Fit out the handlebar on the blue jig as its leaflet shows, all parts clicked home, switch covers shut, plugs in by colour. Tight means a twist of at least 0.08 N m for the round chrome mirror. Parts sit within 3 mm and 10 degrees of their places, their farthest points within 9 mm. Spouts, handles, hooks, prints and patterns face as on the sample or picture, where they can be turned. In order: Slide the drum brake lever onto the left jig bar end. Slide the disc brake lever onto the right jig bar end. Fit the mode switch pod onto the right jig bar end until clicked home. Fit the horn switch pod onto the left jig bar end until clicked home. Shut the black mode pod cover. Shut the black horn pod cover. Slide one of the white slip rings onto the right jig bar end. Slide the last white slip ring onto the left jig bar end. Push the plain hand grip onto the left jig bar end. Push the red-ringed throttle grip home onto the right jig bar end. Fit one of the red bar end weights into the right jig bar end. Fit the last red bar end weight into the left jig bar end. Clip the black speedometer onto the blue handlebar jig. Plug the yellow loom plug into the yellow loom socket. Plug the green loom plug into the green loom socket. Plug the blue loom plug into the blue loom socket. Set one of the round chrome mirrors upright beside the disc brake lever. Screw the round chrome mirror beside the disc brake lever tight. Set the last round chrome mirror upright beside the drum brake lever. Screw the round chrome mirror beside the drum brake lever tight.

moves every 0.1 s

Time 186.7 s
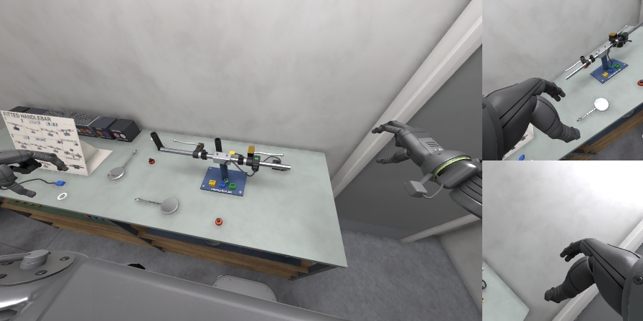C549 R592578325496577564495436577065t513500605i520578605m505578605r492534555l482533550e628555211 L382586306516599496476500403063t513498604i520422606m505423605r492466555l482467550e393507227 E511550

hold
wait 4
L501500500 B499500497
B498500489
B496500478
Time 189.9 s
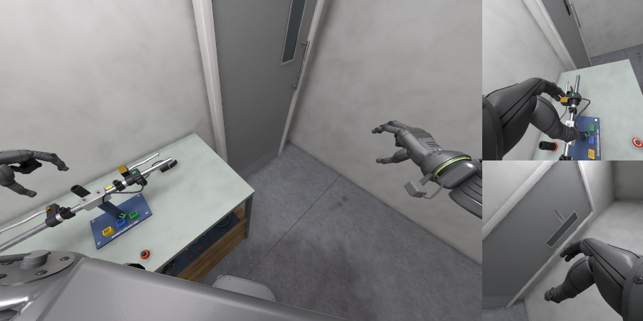C549 R592578325496577564496436577065t513500605i520578605m505578605r492534555l482533550e628555214 L383586307516599496476500403063t513498604i520422606m505423605r492466555l482467550e393507225 E511550

B500514434
B500515428
B501516424
B501516422
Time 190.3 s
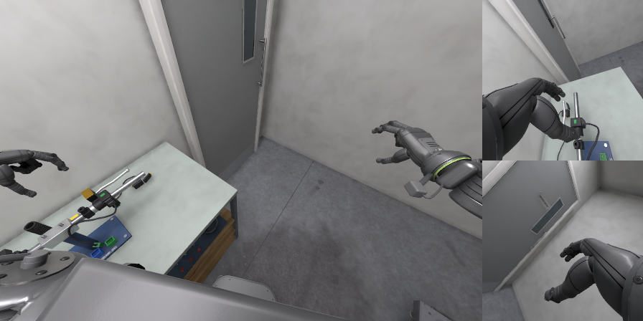C549 R592578325496577564495436577065t513500605i520578605m505578605r492534555l482533550e629555215 L383586307516599496476500403063t513498604i520422606m505423605r492466555l482467550e393507224 E511550

B501517421
B501517421
B501516423
B501514428
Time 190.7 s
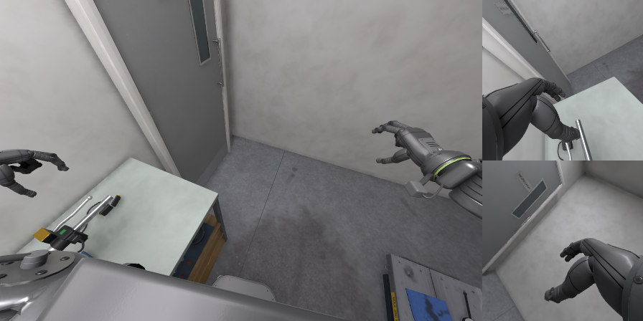C549 R592578325496577564495436577065t513500605i520578605m505578605r492534555l482533550e629555215 L383586306516599495476499403063t513498604i520422606m505423605r492466555l482467550e393507224 E511550

B501513435
B501512442
B500511450
B500508460
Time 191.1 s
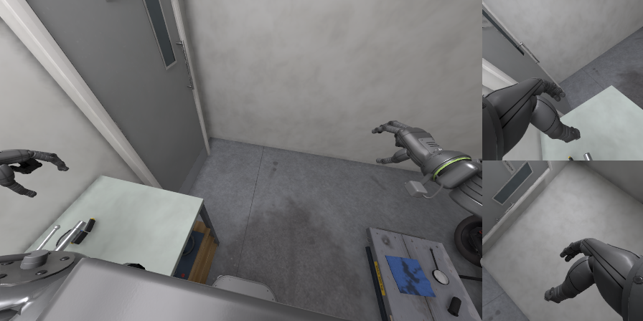C549 R592578325496577564495436577065t513500605i520578605m505578605r492534555l482533550e628555213 L383586306516599495476499403063t513498604i520422606m505423605r492466555l482467550e393507225 E511550

B500506472
B500503483
hold
hold
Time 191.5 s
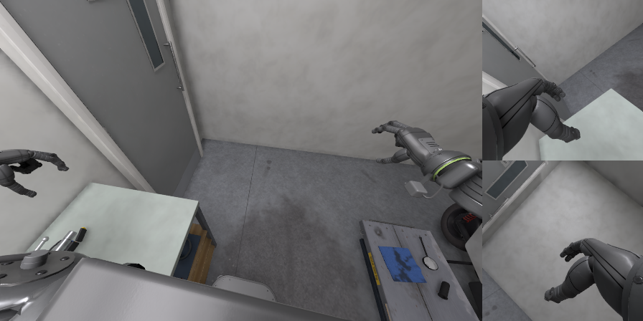C549 R592578325496577564495436577065t513500605i520578605m505578605r492534555l482533550e628555211 L383586306516599495476499403063t513498604i520422606m505423605r492466555l482467550e393507227 E511550

hold
hold
hold
hold
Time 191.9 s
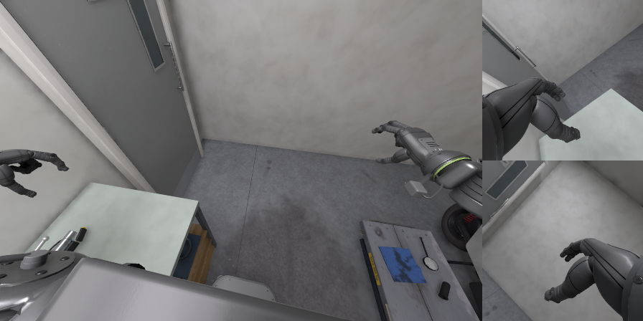C549 R592578325496577564495436577065t513500605i520578605m505578605r492534555l482533550e628555211 L383586306516599496476500403063t513498604i520422606m505423605r492466555l482467550e393507227 E511550

R500501499 L500501499
R500505499e500505500 L500505499e500505500
R500510499e500511500 L500510499e500511500
R500516499e500517500 L500516499e500517500
